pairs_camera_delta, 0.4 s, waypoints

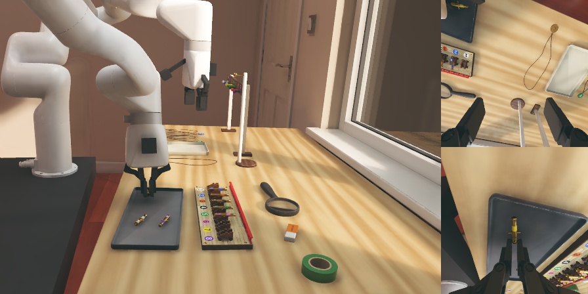R -176 96 918, 3 100 3, 95 -3 30, 8. L -74 -128 1106, -6 96 27, -42 -27 87, 89. Camera 392, 5 -96 -27

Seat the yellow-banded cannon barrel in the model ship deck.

R: position x=+7 y=-27 z=-13 rotation rx=-0.5 ry=+16.0 rz=+4.9 grip=-8 | L: position x=+0 y=+0 z=+0
